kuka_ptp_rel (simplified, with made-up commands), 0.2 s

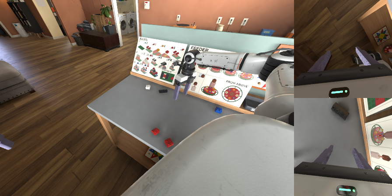R joints 101 82 -111 87 -88 79 10, 407 -540 55, 0 0 -100, -8 -100 0, 82. L joints 97 46 -91 80 94 -95 28, 537 299 164, 0 0 -100, -12 -99 0, 106. Torso joints 321. Base. Head -37 44. Camera 136 -50 515, 58 -44 -69, -60 -80 0

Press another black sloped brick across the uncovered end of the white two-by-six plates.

R: PTP_REL {A1 -1.83, A2 -7.87, A3 0.99, A4 -8.59, A5 2.73, A6 -0.39, A7 5.83}
L: PTP_REL {A1 -0.05, A2 -0.01, A3 -0.01, A4 -0.14, A5 0.01, A6 0.04, A7 -0.12}
